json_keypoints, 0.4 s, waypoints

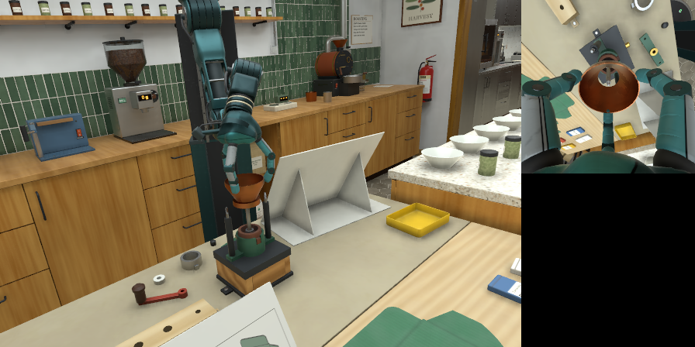R 485 73 1069, 0 0 -100, -90 43 0, 89, tips 0 -52 152, 47 27 153, -45 26 152. Base. Camera 1244 65 1334, -95 6 -32, 9 99 -8
{"arm": {"points": [484.3, 72.9, 1188.8, 533.7, 50.0, 1068.8, 435.5, 96.7, 1068.8], "thumb": [0.0, -51.6, 152.3], "index": [46.6, 26.9, 152.6], "middle": [-45.5, 26.3, 152.4]}, "base": [0.0, 0.0, 0.000]}

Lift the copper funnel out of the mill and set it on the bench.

{"arm": {"points": [488.2, 87.5, 1246.0, 530.3, 67.7, 1125.9, 445.5, 108.1, 1126.2], "thumb": [0.0, -41.8, 151.5], "index": [32.2, 18.8, 150.5], "middle": [-31.0, 18.2, 150.6]}, "base": [0.1, 0.0, 0.000]}
